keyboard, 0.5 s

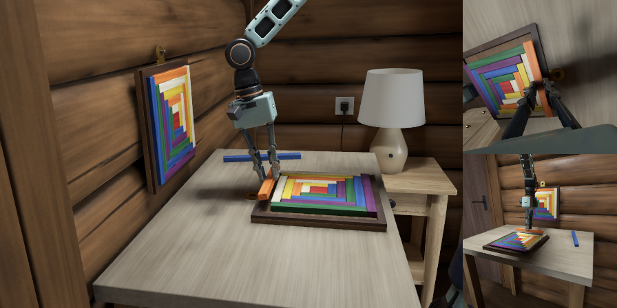R 71 334 900, 20 98 -5, -95 21 25, 19. Base. Camera 403, -1 30 95, 100 5 0

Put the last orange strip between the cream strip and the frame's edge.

> a2 f5 s1 x6
